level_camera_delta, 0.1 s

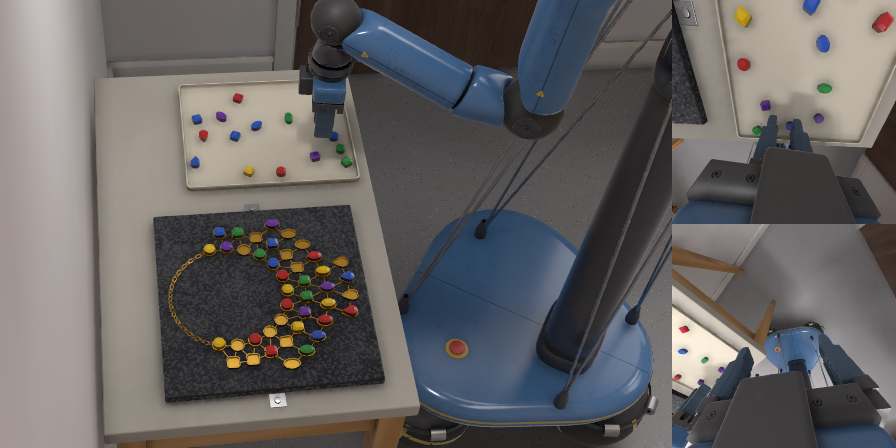R 83 1246 1545, 0 100 0, 44 0 90, 94. L 98 1333 1251, 0 100 -1, -1 1 100, 21. Base. Camera 1387, 7 79 62, 100 -9 0

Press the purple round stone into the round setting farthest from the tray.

R500500500 L498508542501502499500 B500500500
